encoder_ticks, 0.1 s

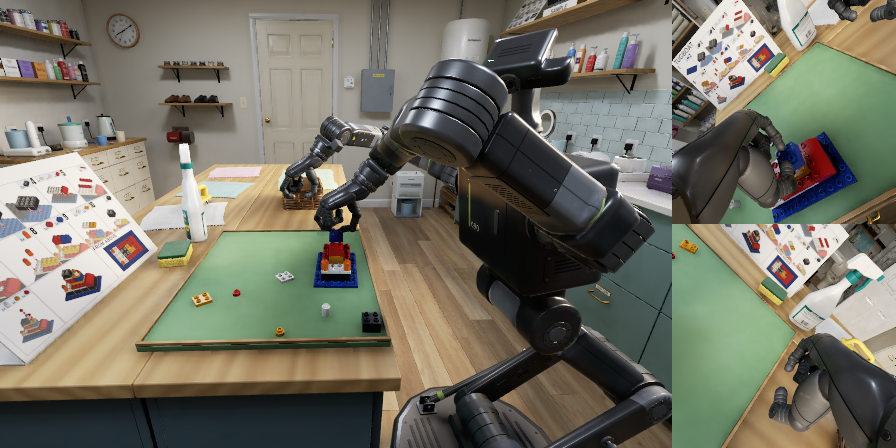R joints 123 69 -99 114 -102 69 -137, 513 -294 113, 4 1 -100, 99 10 4, 12, tips 18 28 106, 17 66 107, 6 43 74, -10 40 66, -21 39 60. L joints 132 9 -103 114 76 -74 100, 431 -67 97, 5 -1 -100, -99 15 -5, 8, tips 18 -31 107, 18 -62 109, 7 -45 62, -10 -43 56, -22 -41 51. Torso joints 189. Base. Camera 513 646 392, -11 -93 -35, -99 11 1
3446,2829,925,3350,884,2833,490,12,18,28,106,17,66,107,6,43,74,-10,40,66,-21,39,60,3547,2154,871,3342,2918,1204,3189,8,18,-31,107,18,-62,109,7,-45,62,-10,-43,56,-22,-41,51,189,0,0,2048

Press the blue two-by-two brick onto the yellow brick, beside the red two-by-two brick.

3446,2829,926,3351,884,2833,490,13,17,28,106,17,66,107,6,44,75,-10,39,65,-21,39,59,3542,2156,869,3345,2913,1208,3191,0,18,-39,102,20,-52,104,7,-45,62,-10,-43,55,-21,-41,52,189,0,0,2048
